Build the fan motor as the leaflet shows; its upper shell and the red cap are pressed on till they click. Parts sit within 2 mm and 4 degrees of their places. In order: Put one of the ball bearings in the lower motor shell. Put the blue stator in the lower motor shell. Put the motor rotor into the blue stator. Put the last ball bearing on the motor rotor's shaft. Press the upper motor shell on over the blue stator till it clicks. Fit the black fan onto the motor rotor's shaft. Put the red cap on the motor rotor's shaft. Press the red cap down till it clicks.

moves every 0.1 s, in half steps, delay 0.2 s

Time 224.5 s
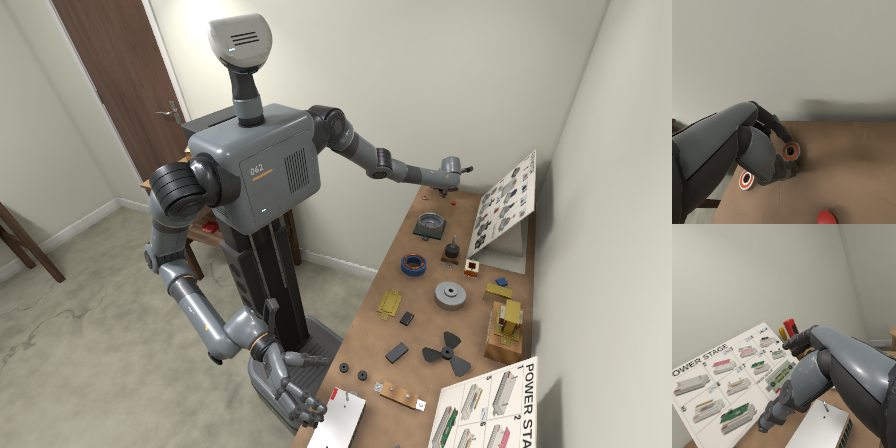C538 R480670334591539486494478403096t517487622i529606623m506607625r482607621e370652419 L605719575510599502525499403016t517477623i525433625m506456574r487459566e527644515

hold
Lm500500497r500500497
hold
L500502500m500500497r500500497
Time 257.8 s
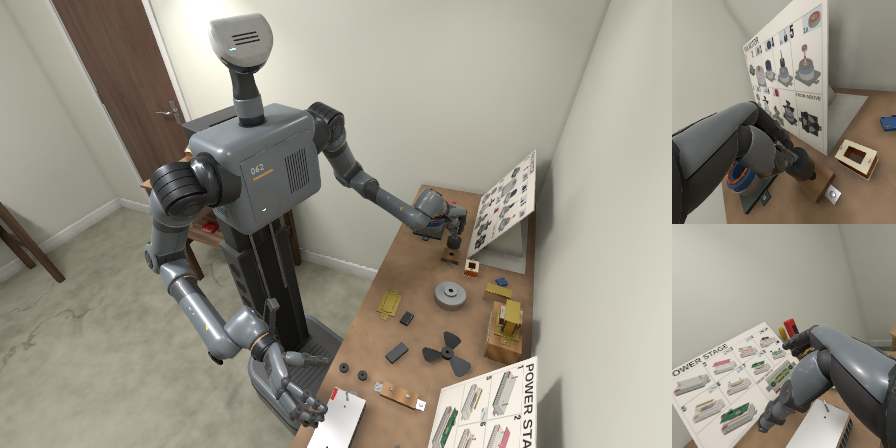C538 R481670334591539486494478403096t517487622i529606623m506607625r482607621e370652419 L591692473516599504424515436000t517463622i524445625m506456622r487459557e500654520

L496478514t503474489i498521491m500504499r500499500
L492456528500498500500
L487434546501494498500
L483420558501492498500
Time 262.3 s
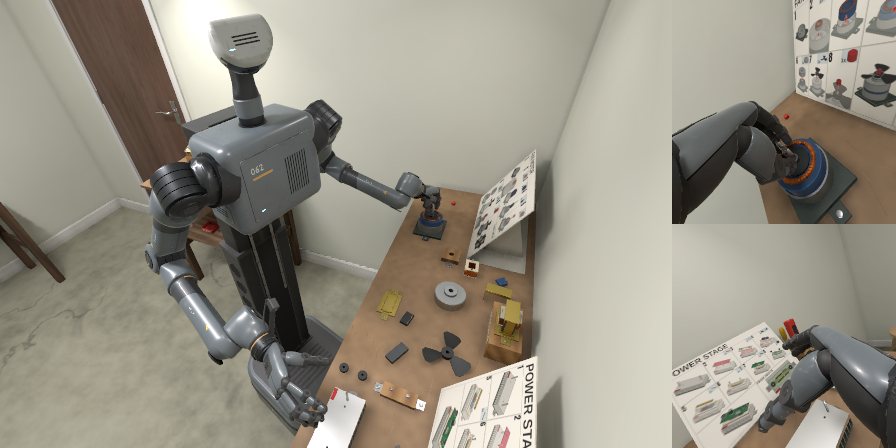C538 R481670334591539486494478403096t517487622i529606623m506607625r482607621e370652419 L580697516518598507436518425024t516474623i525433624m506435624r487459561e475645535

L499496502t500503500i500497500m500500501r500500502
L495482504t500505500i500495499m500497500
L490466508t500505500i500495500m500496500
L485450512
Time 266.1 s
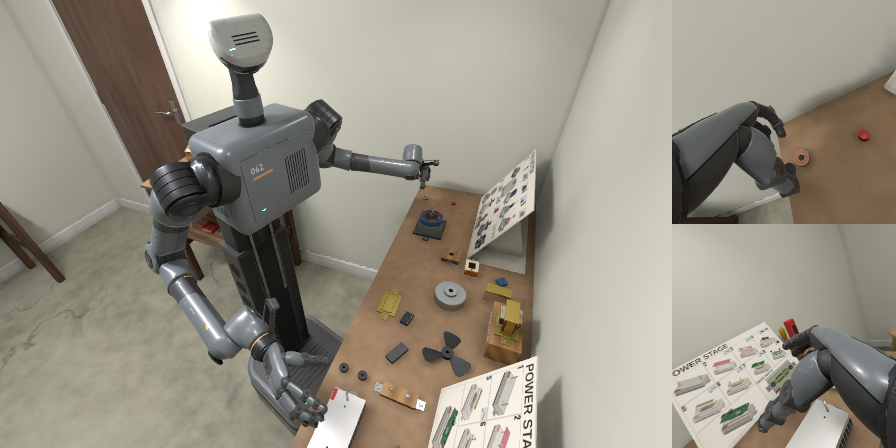C538 R481670334591539486495478403096t517487622i529606623m506607625r482607621e370652419 L583703569517598494469499405026t517485613i526427608m506456575r487459566e477643538

L495514508t500500498i500497501
L499502502t500506499i501492502m500500501
Lm500500501
hold
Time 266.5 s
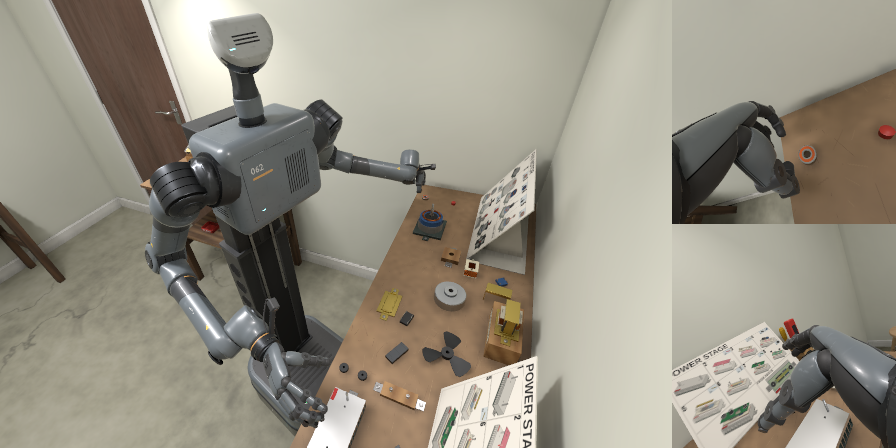C538 R481670334591539486495478403096t517487622i529606623m506607625r482607621e370652419 L581710573517598492474497404024t517482608i526426609m506456574r487460566e478644537

hold
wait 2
L509516496
L517534492
L522542490
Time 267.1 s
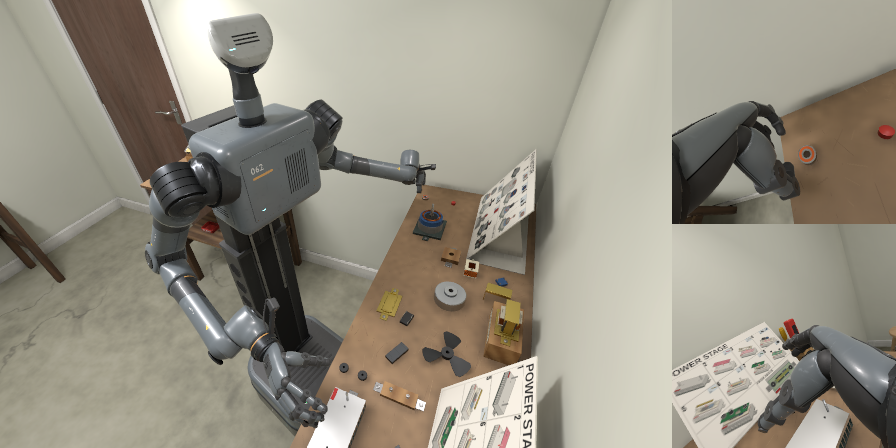C538 R481670334591539486494478403096t517487622i529606623m506607625r482607621e370652419 L581710572517598493474497404027t518483607i527424609m506456575r487460566e478644537

L521542492
L513532494
L507524497
L504520498
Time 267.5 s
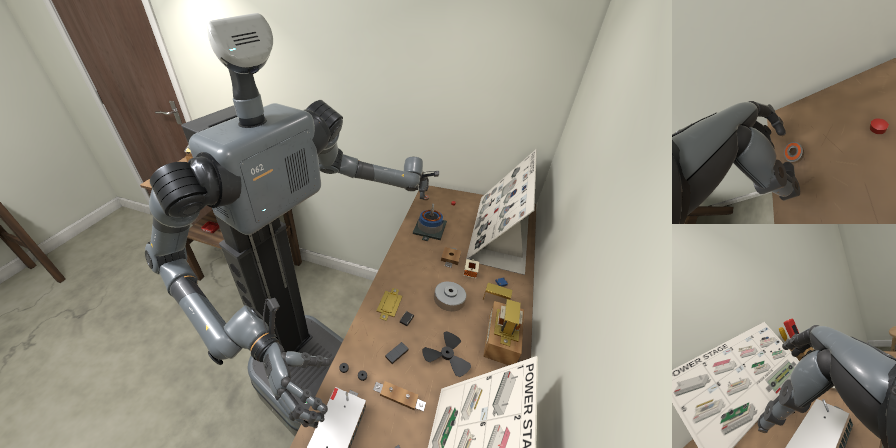C538 R481670334591539486494478403096t517487622i529606623m506607625r482607621e370652419 L585718571516598492474497404027t518483607i527424609m506456575r487460566e484647534

L503518499
L501512498
hold
hold
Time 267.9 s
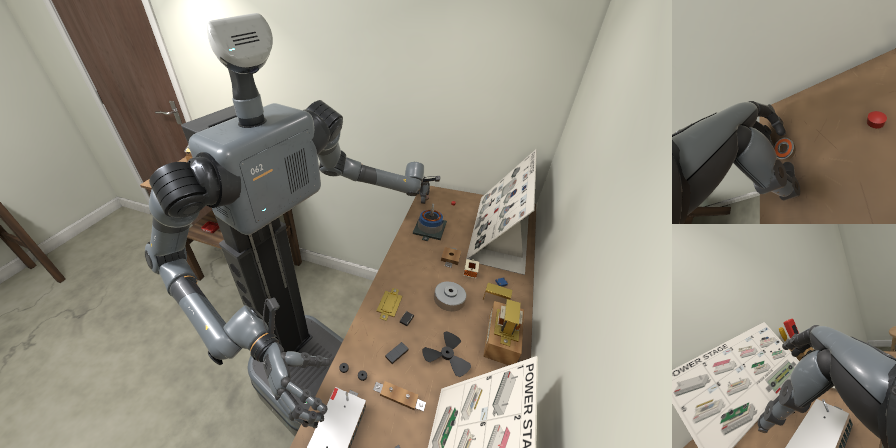C538 R481670334591539486494478403096t517487622i529606623m506607625r482607621e370652419 L586723570517598493474497404027t518483607i527424609m506456575r487460566e486649532

hold
Li500500501
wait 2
Lt500495501i500505501
Lt500495500
hold
Lt500497500i500505500
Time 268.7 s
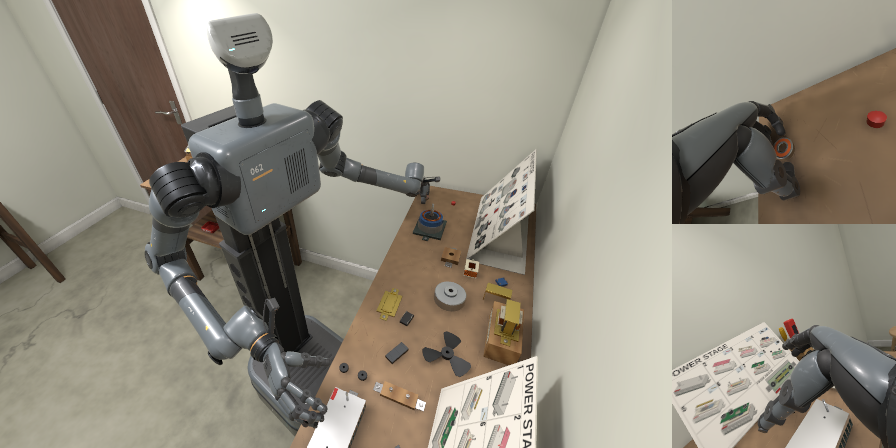C538 R481670334591539486494478403096t517487622i529606623m506607625r482607621e370652419 L586723570517598493474498404026t518483607i527425609m506456575r487460566e486649532

Li500505500
Li500505500
Lt500498500i500504500
Lt500501500i500501500
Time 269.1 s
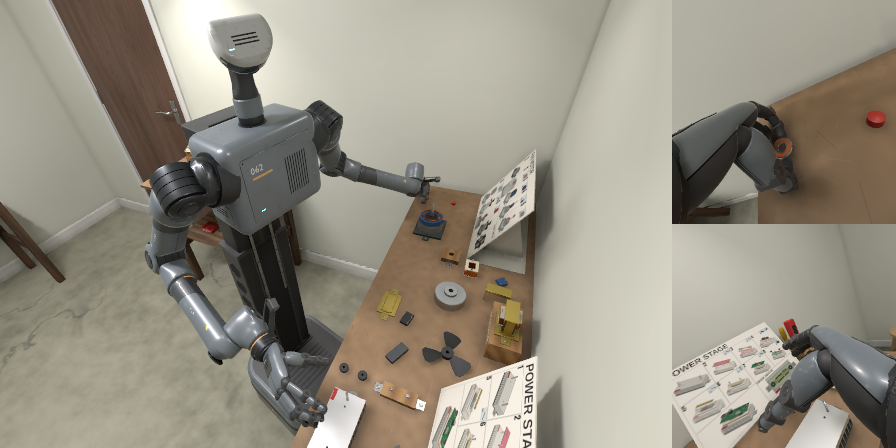C538 R481670334591539486494478403096t517487622i529606623m506607625r482607621e370652419 L587723570517598493474498404017t518478608i526431608m506456575r487460566e486649532

Lt500499499i500502499m500500498r500499498
Lt500498499m500500497r500500497
Lt500496499i500503499m500500497r500500497
Lt500497500m500500497r500500497
Li500504500m500500497r500500497
Lm500500497r500500497
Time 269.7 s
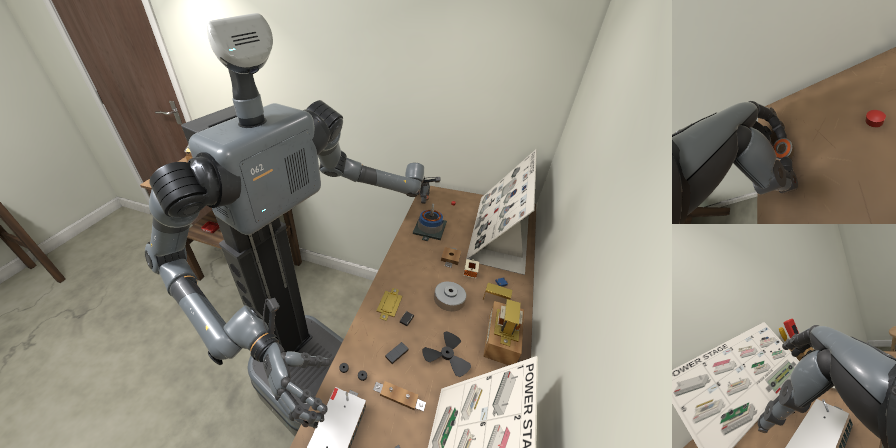C538 R481670334591539486494478403096t517487622i529606623m506607625r482607621e370652419 L587723570517598493474497404015t518476607i526433608m506456572r487460564e486649532

hold
L499498502i500504499m500500497r500499498
L499488502
L500478500m500500498
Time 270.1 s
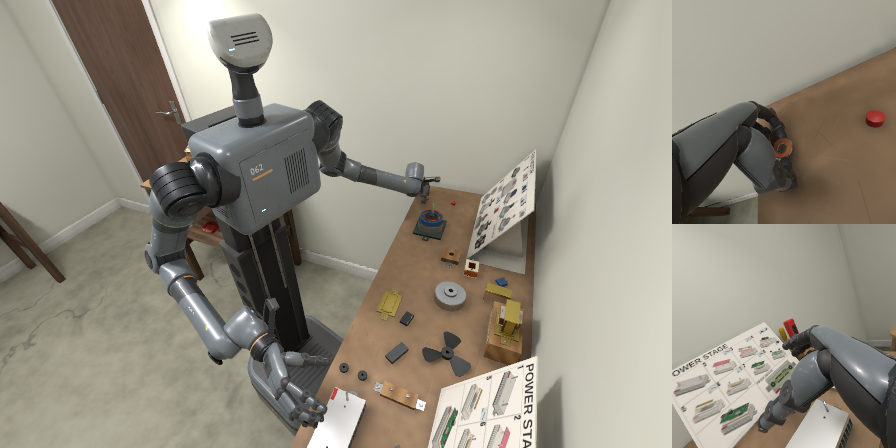C538 R480670334591539486494478403096t517487622i529606623m506607625r482607621e370652419 L587723570517598493474497404014t518476608i526433609m506456569r487460560e486649532

L500468500t500500499i500503499r500499500e492488514
L500466500m500500501
L500468500m500500502r500500501
L500476500
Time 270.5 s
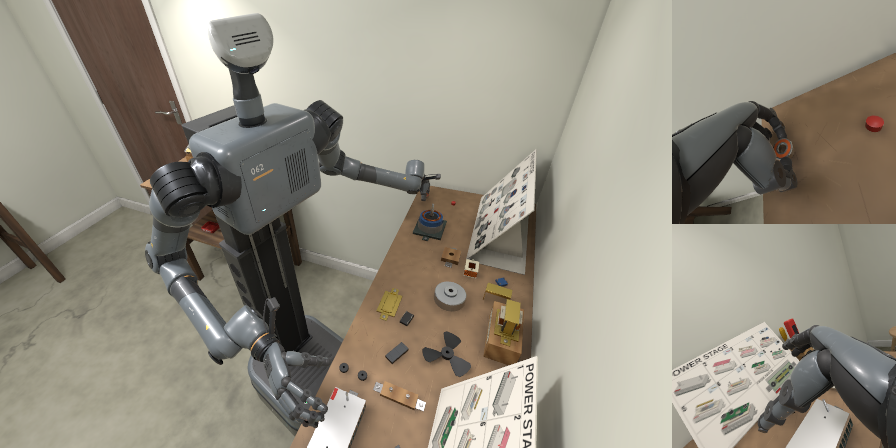C538 R481670334591539486494478403096t517487622i529606623m506607625r482607621e370652419 L586719570517598493474497404015t517476608i526433609m506456566r487459559e485648533

hold
hold
hold
hold
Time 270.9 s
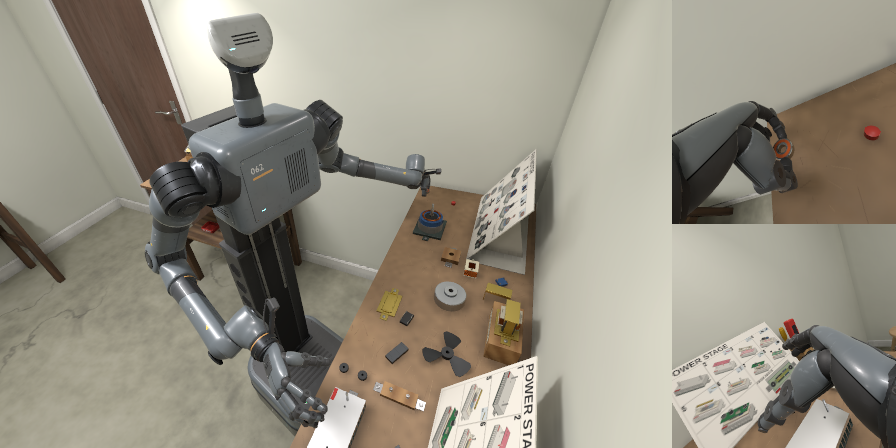C538 R481670334591539486494478403096t517487622i529606623m506607625r482607621e370652419 L586714570517598493474497404015t517476607i526433609m506456568r487459560e484646535

L500480486500504500500
L497458470500508500500
L493438455500510500500
L492424445500512500500e469484516
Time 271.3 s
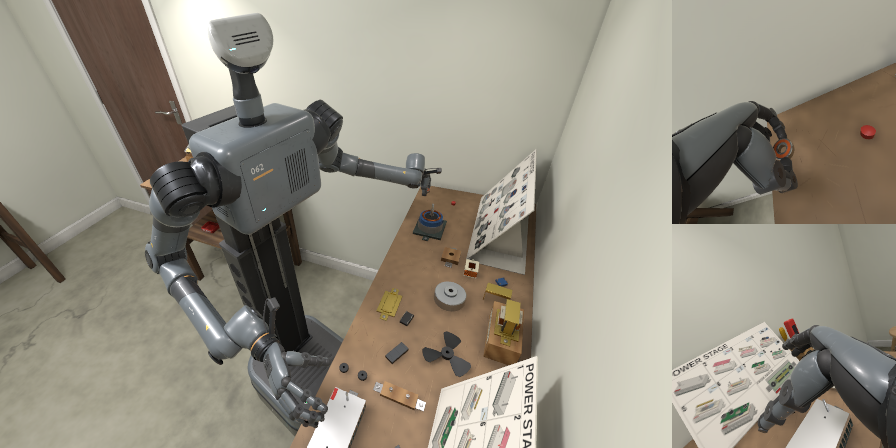C538 R481670334591539486494478403096t517487622i529606623m506607625r482607621e370652419 L586711568517598492472497404015t517476607i526433609m506456568r487459560e483646535

L494416437500514500500e472480518
L495418433500516500500t501498500r500500501e479482515
L493426425500516500500e482486510
L491438416497516501500t501497499i500504498m500500499r500500499
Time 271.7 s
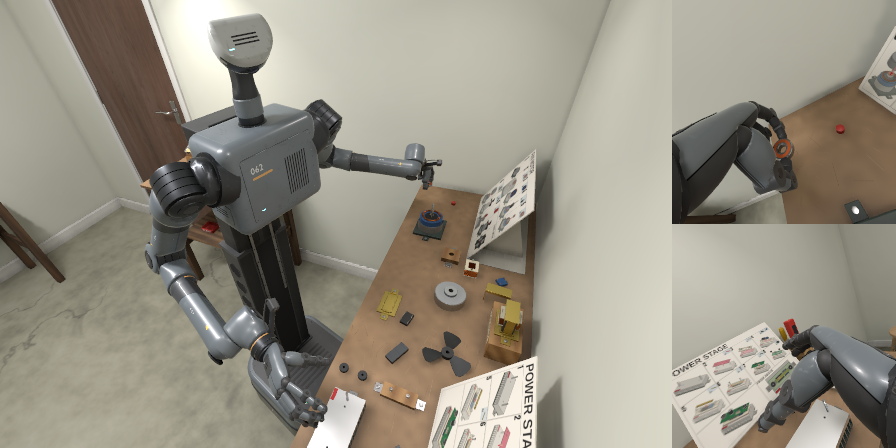C538 R481670334591539486494478403096t517487622i529606623m506607625r482607621e370652419 L585695556516598491463498407015t517476607i526433609m506456568r487459560e477643538

L490460407497518501500t500496499i500505498
L488482398500518500500m500499498r500499498
L490504399500516500500e499510490
L490520407499514502500e504510490
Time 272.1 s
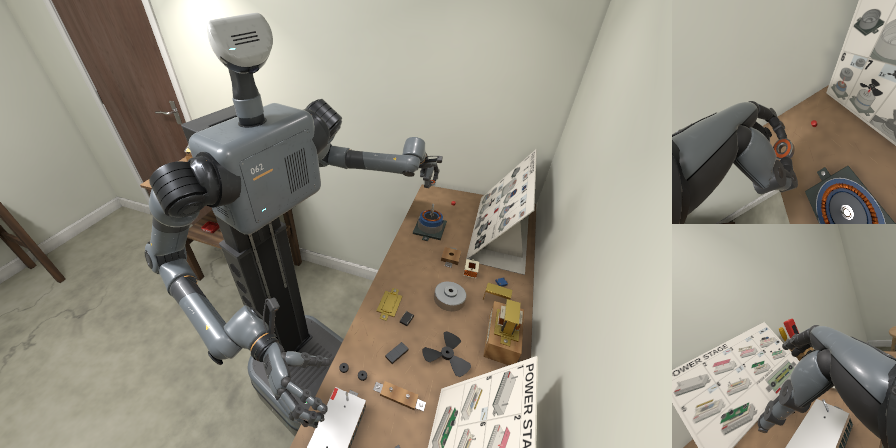C538 R481670334591539486494478403096t517487622i529606623m506607625r482607621e370652419 L583684537515598489452498413015t517476608i526433609m506456567r487459559e473642539

L492524426499512502500
L495520447498508499500t501498499i500504499
L498512473498504499500i500503499m500501501r500501501
L498504492m500501502
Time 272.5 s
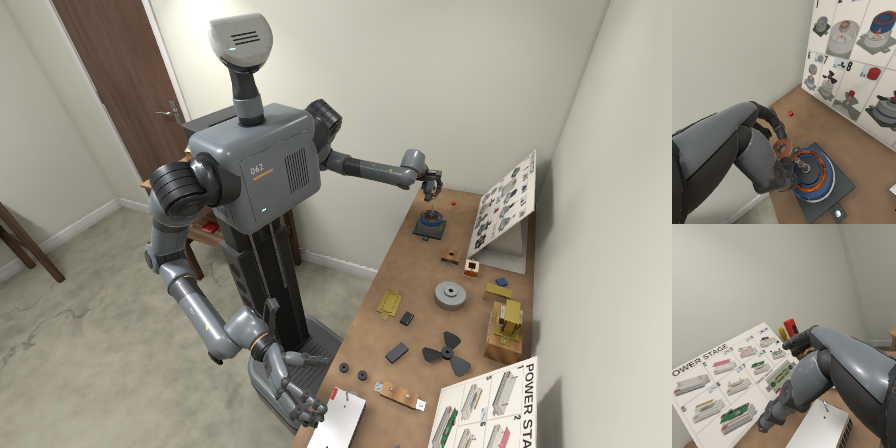C538 R481670334591539486494478403096t517487622i529606623m506607625r482607621e370651419 L581687519514598488443498418015t517476608i526434609m506455566r487458559e474644536

Lr500501502
hold
hold
hold
hold
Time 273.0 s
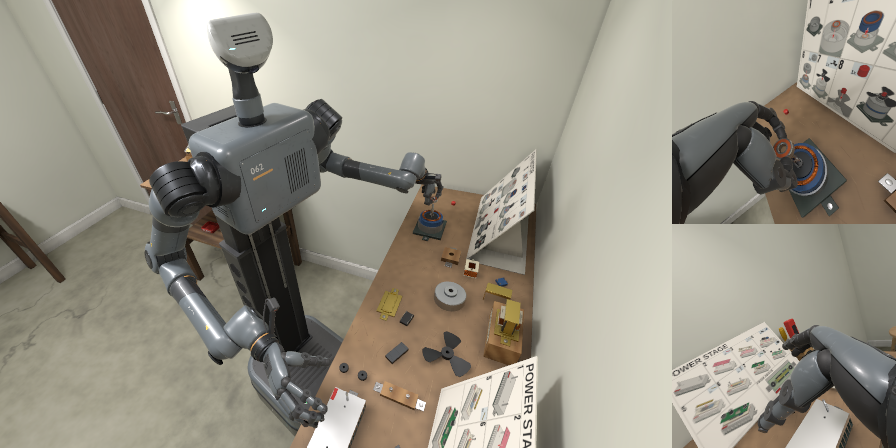C538 R481670334591539486494478403096t517487622i529606623m506607625r482607621e370651419 L580688517514598487442498418015t518476608i526433609m506456568r487459561e474645535

L502514501
L504530500
L503536499
L503534499
L500528500
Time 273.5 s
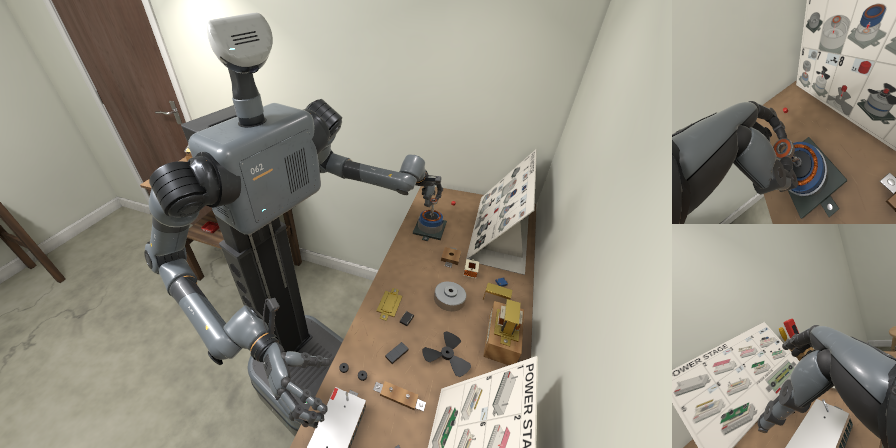C538 R481670334591539486494478403096t517487622i529606623m506607625r482607621e370651419 L581692517514598487443498418015t518476608i526433609m506456568r487459561e474646534

L500522500e502500501
L500518500
L499514502
L500508500
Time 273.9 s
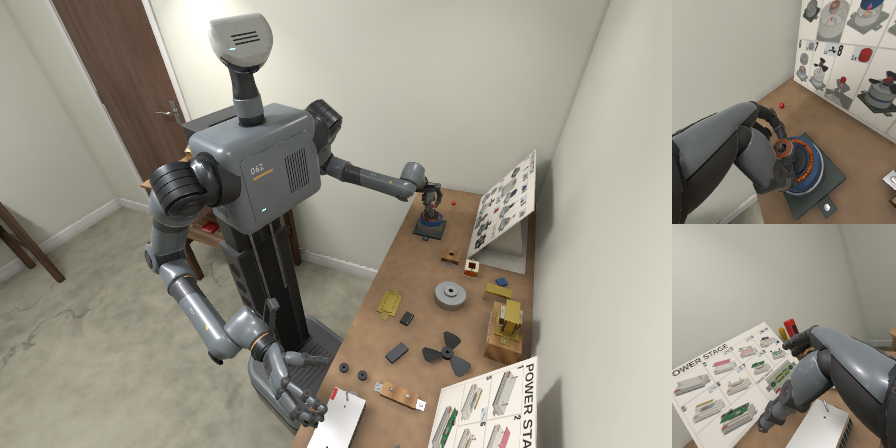C538 R481670334591539486494478403096t517487622i529606623m506607625r482607621e370652419 L581698517514598487442498418015t518476608i526433609m506456568r487459561e474647533

hold
L500500500
hold
hold
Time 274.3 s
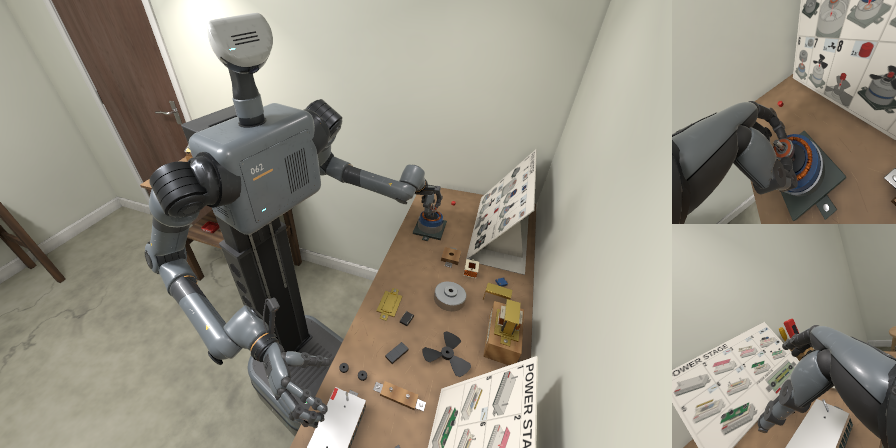C538 R481670334591539486494478403096t517487622i529606623m506607625r482607621e370652419 L581700517514598487442498418015t518476608i526433609m506456568r487459561e474647533

hold
hold
L500508500
L500518500
L500522500
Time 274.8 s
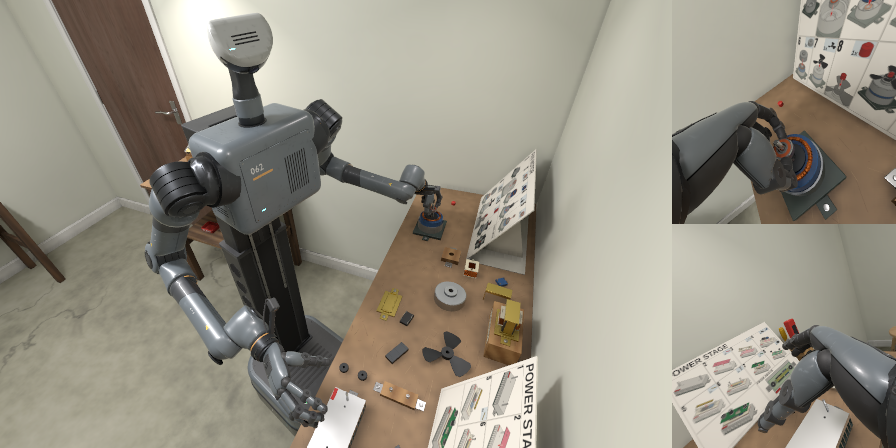C538 R481670334591539486494478403096t517487622i529606623m506607625r482607621e370652419 L581700517514598487442498418015t518476608i526433609m506456568r487459561e474647533

L500518500
L500512500
hold
hold
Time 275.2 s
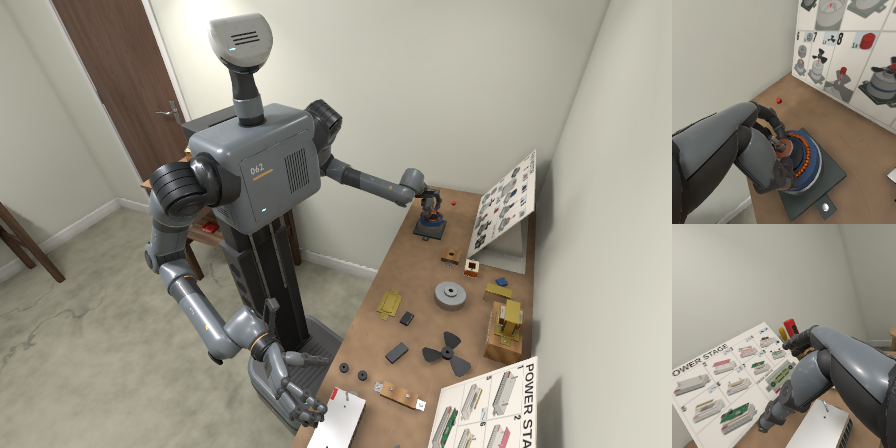C538 R481670334591539486494478403096t517487622i529606623m506607625r482607621e370652419 L581704517514598487442498418015t518476608i526433609m506456568r487459561e474648532

hold
Lt500499500i500502500
Lt501500500i500501500
Lt500501500i500499500
Lt500502500i500498500
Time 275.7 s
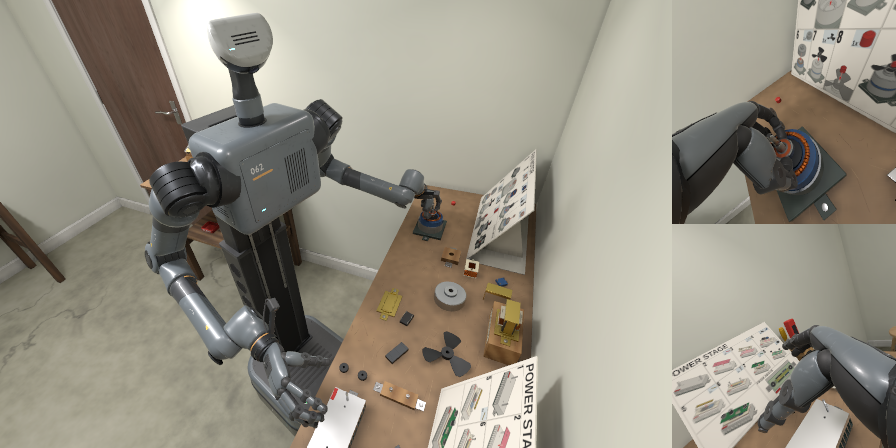C538 R481670334591539486494478403096t517487622i529606623m506607625r482607621e370652419 L581705517514598487442498418015t518476608i526433609m506456568r487459561e474648532

Lt500503500i500498500
Lt500503500i500497500
Lt500504500i500496500
Lt500502499m500500503r500501503
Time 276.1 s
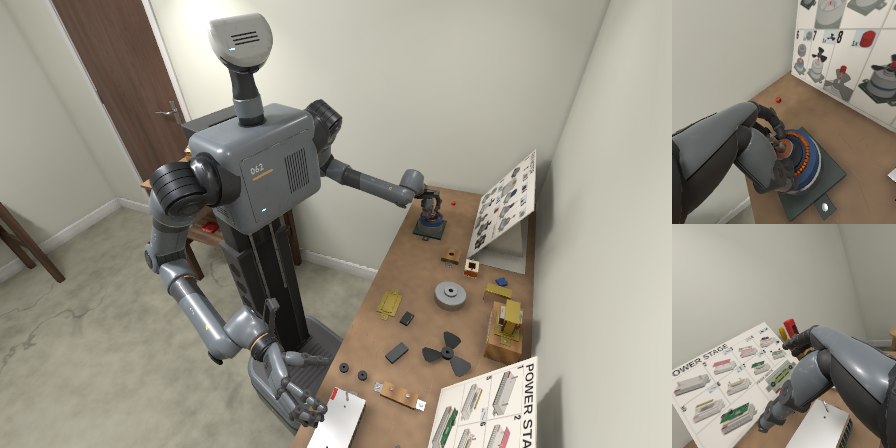C538 R481670334591539486494478403096t517487622i529606623m506607625r482607621e370652419 L581705517514598487442498418018t518478608i526431610m506456568r487459561e474648532

Li500498499m500500505r500501504
Lm500500505r500500504
L500492500t500503500i501497499m500500504r500500503
L500476500i500497500r500500502
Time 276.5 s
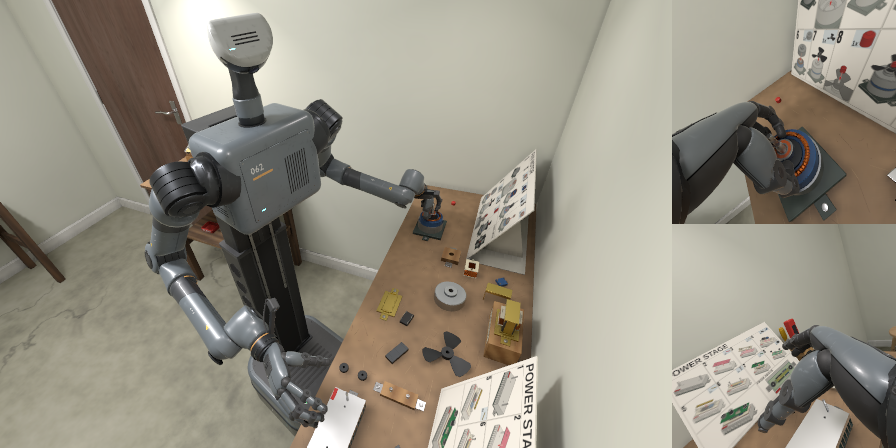C538 R481670334591539486494478403096t517487622i529606623m506607625r482607621e370652419 L581705517514598487442498418023t518481607i526427609m506456571r487460563e474648532

L499458502
L496444502502500501500r500500501e501486517
L494436506
L490436512
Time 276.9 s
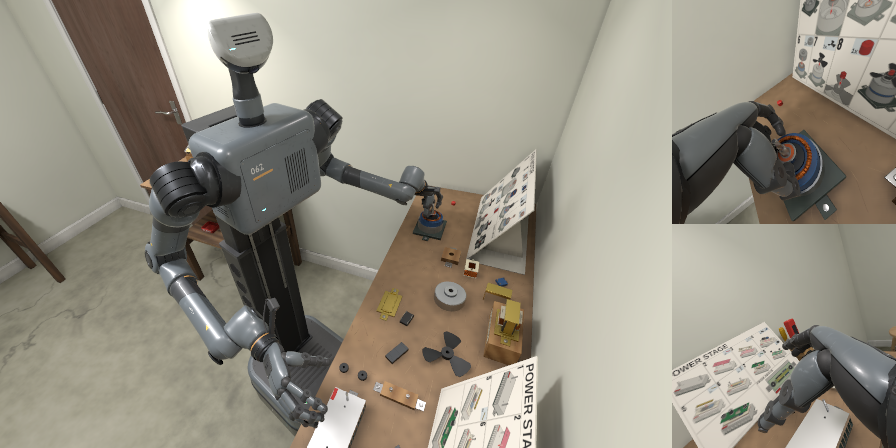C538 R481670334591539486494478403096t517487622i529606623m506607625r482607621e370652419 L581700517514598487442498418027t518484607i527424609m506456574r487460566e473647533

L486446515
L484460514
L489476510
L495490504
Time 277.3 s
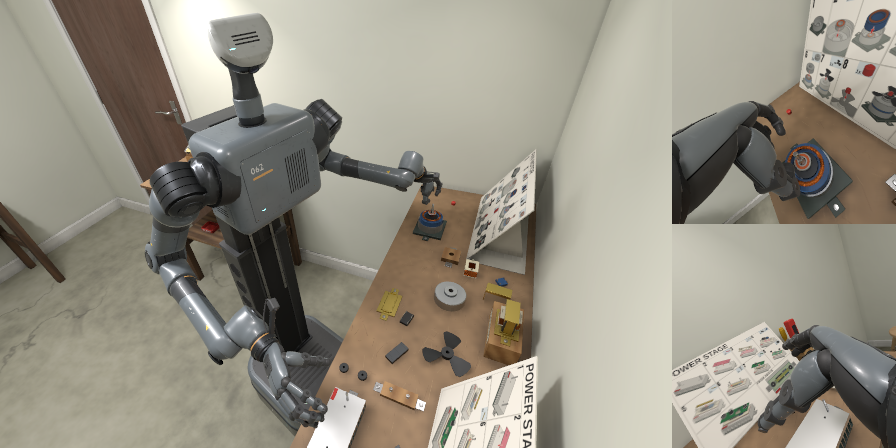C538 R481670334591539486494478403096t517487622i529606623m506607625r482607621e370652419 L579687519514598488442498418027t518484607i527424609m506456575r487460567e472644536

hold
hold
hold
hold
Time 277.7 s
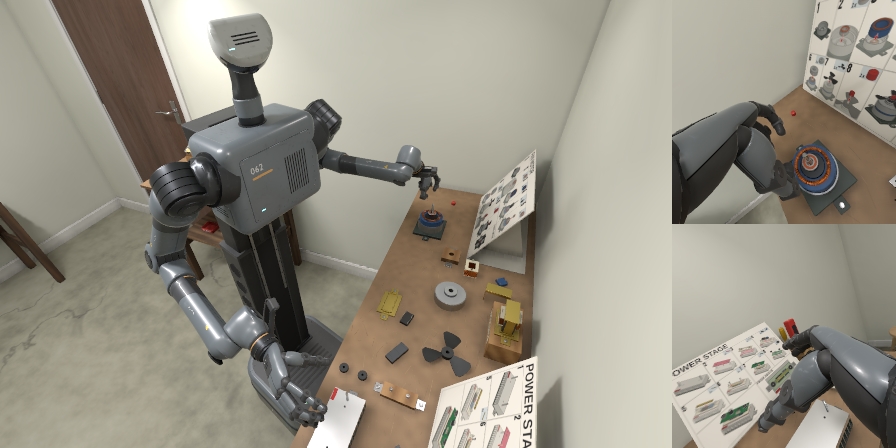C538 R481670334591539486494478403096t517487622i529606623m506607625r482607621e370652419 L577683520514598488442498418027t518484607i527424609m506456575r487460567e470643537

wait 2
Lt500500501i500499502m500500501
Lt500504508i500492510m500499512
Lt499514514i501481515m500485534
Lt499524513i502476512m500455546
Lt500524506m500442535
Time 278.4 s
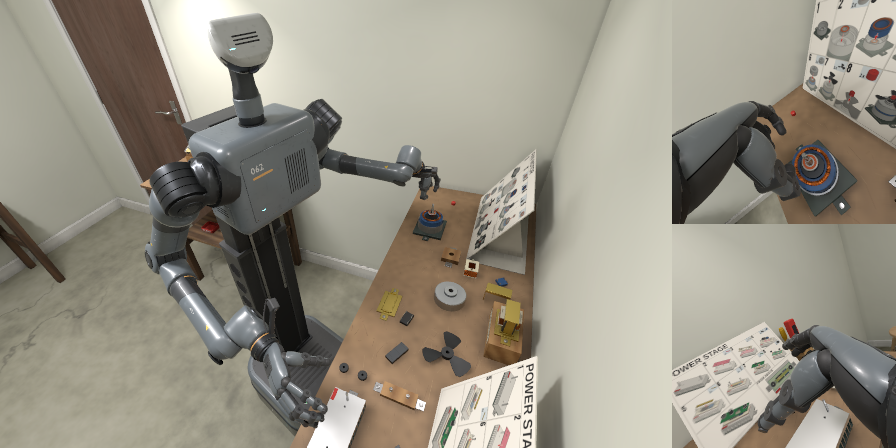C538 R481670334591539486494478403096t517487622i529606623m506607625r482607621e370652419 L577683520514598488442498418032t517486612i527418616m506457582r487460567e470643537

Li501493500m500452515
Li500496499m500475502
Lm500491499
hold
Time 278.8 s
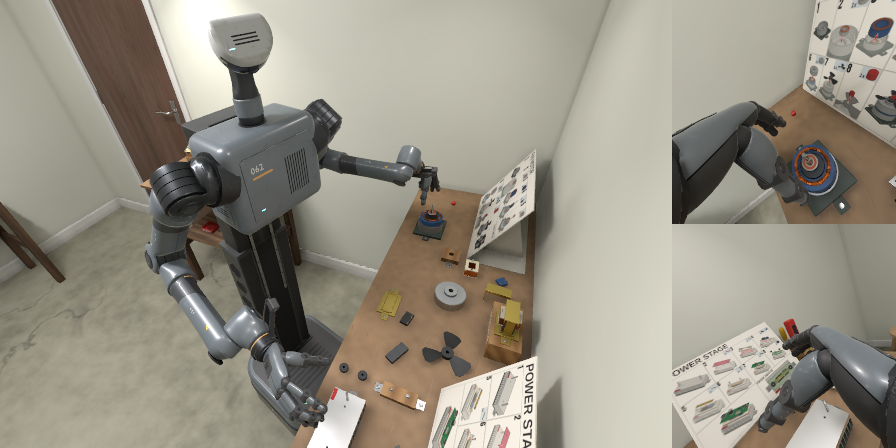C538 R481670334591539486494478403096t517487622i529606623m506607625r482607621e370652419 L577683520514598488442498418096t517512622i529398625m506398625r487460567e470643537

hold
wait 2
L507498478498506499500
L515496453495510497500e519504500
L524492428494516494500
